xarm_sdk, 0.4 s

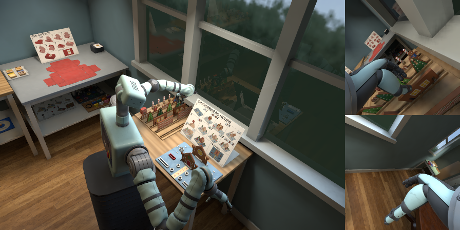R 307 -516 278, 0 0 -100, 70 -71 0, 81, tips 13 -10 103, 18 89 104, 3 90 105. L 588 432 123, 0 0 -100, 28 -96 0, 21, tips 13 -22 104, 18 -57 105, 4 -56 105. Base. Camera -182 -951 1297, 35 68 -64, 91 -42 5
right.set_servo_cartesian([307.2, -516.2, 278.2, 179.9, 0.0, 44.4])
right.set_gripper_position(850)
right.move_thumb(12.6, -10.3, 103.3)
right.move_index(17.8, 89.0, 104.3)
right.move_middle(3.4, 89.6, 105.3)
left.set_servo_cartesian([588.3, 431.8, 123.4, -179.9, 0.1, 16.4])
left.set_gripper_position(225)
left.move_thumb(12.5, -22.5, 104.5)
left.move_index(17.6, -56.6, 105.1)
left.move_middle(3.7, -56.2, 105.2)
base.move(0.0, 0.0, 0.0)

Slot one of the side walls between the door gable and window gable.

right.set_servo_cartesian([306.9, -516.6, 278.0, 179.9, 0.1, 44.4])
left.set_servo_cartesian([589.0, 432.0, 107.9, -179.8, -0.2, 16.1])
left.set_gripper_position(232)
left.move_thumb(12.7, -22.8, 105.0)
left.move_index(17.6, -56.7, 105.1)
left.move_middle(3.7, -56.3, 105.2)
base.move(0.1, 0.1, 0.0)
